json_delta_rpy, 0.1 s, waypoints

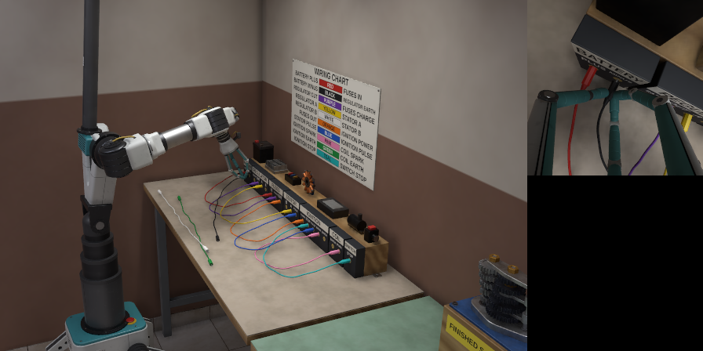R 701 126 53, 42 -6 -90, -14 -99 0, 4, tips 0 -18 197, 3 0 200, -3 1 199. Base. Camera -429 -2183 997, 44 83 -34, 88 -47 0

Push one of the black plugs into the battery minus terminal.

{"arm": {"position": {"x": 2.3, "y": -0.7, "z": -1.1}, "rotation": {"roll": -0.1, "pitch": 0.2, "yaw": 0.0}, "grip": 0.03, "thumb": {"thumb_x": 0.0, "thumb_y": -4.8, "thumb_z": 0.0}, "index": {"index_x": 3.9, "index_y": 3.8, "index_z": 0.0}, "middle": {"middle_x": -3.9, "middle_y": 3.9, "middle_z": -0.1}}, "base": {"forward": 0.2, "left": -0.1, "turn_left": 0.0}}
